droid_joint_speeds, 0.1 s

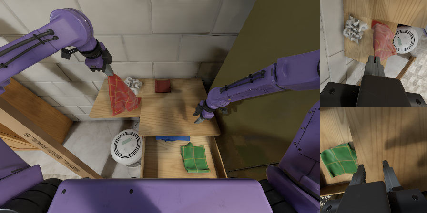R joints 143 15 4 118 2 -28 -84, 442 -222 961, 3 20 -98, 100 0 3, 41. L joints 123 54 79 103 -48 -107 -8, 537 232 1223, 34 0 -94, -94 0 -34, 2. Torso joints 824. Base. Head 0 54. Camera 123 0 1530, 58 0 -81, 0 -100 0

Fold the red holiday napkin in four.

[0.00, 0.00, 0.00, 0.00, 0.00, 0.00, 0.00, 0.56, 0.16, -0.42, -0.03, -0.39, 0.35, -0.17, 0.10, 1.00, 0.000, 0.000, 0.000, 0.00, 0.00, 0.00]
